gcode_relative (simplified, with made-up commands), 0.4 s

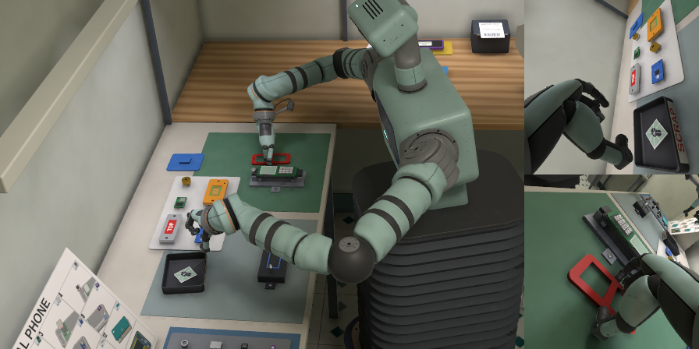R 387 -298 820, 0 0 -100, 18 98 0, 27, tips 13 13 90, 13 68 91, 5 36 55. L 608 154 943, 37 -7 -93, -39 89 -22, 31, tips 13 -10 91, 13 -69 91, 5 -37 62. Base. Camera 499 1518 2096, -4 -81 -59, -99 11 -9

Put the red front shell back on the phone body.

T1 G91 G1 X0.4 Y0.0 Z3.9 A0.0 B0.0 C0.0 S11.7
T1 M100 (middle) 0.0 1.1 -1.8
T2 G91 G1 X0.0 Y0.0 Z0.0 A0.0 B0.0 C0.0 S31.1
